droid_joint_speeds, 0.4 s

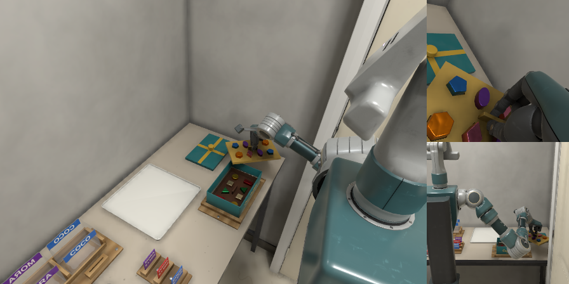R joints -26 38 37 115 14 -80 51, 330 -561 937, 3 -8 -100, 44 -89 9, 0, tips 15 39 124, 17 55 125, 7 44 64, -10 42 57, -21 41 52. Torso joints 787. Base. Camera 170 287 1628, 29 -72 -63, -92 -40 4

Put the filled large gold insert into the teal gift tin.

[-0.30, -0.01, 0.03, 0.34, 0.31, 0.27, -0.34, 1.00, 0.000, 0.000, 0.000, 0.000, 0.000, 0.000, 0.000, 0.001, -0.002, -0.002, 0.003, -0.002, -0.001, 0.002, -0.003, -0.002, 0.000, 0.000, 0.000]
